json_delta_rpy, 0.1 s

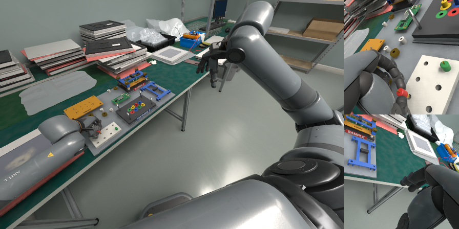R 505 -290 264, 0 0 -100, 100 0 0, 96, tips 17 -13 122, 29 106 123, 6 107 125, -18 107 121. L 532 241 34, 3 0 -100, -100 1 -3, 2, tips 17 -31 107, 25 -55 109, 6 -44 71, -13 -40 63. Base. Camera 125 -22 527, 63 -19 -75, -29 -96 0

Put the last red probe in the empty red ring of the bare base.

{"left": {"position": {"x": 8.0, "y": -14.4, "z": 12.9}, "rotation": {"roll": 0.0, "pitch": 0.0, "yaw": 2.4}, "grip": 0.00, "thumb": {"thumb_x": -0.1, "thumb_y": 1.2, "thumb_z": 0.4}, "index": {"index_x": 0.1, "index_y": -1.4, "index_z": 0.6}, "middle": {"middle_x": 0.0, "middle_y": 0.0, "middle_z": -1.8}, "ring": {"ring_x": 0.0, "ring_y": 0.0, "ring_z": -1.4}}}
